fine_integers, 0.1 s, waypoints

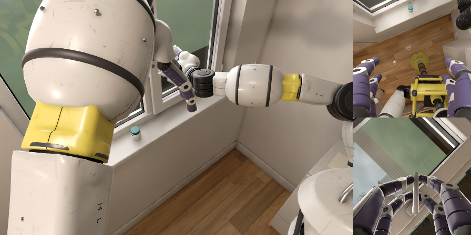R 1036 33 397, 96 14 -26, -29 64 -71, 10, tips 29 -5 229, 29 30 237, -29 13 234, -29 -6 232. L 518 244 615, 1 0 -100, 0 -100 1, 202, tips 29 117 235, 29 -117 234, -29 -117 234, -29 117 234. Camera 75 298 1038, 66 -21 -72, -30 -95 0
103592,3336,39740,-8707,16453,-4818,954,2949,-469,22885,2948,3045,23726,-2948,1333,23387,-2948,-598,23183,51828,24358,61527,31366,9,102,20170,2948,11685,23453,2948,-11687,23450,-2948,-11689,23448,-2948,11687,23449

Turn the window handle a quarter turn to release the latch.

104306,1388,43072,-9776,15108,-7294,0,2943,551,22338,2948,-1813,21603,-2948,-2064,21665,-2948,2064,21663,51774,24071,61599,31384,10,120,20170,2948,11685,23453,2948,-11687,23450,-2948,-11689,23449,-2948,11687,23449
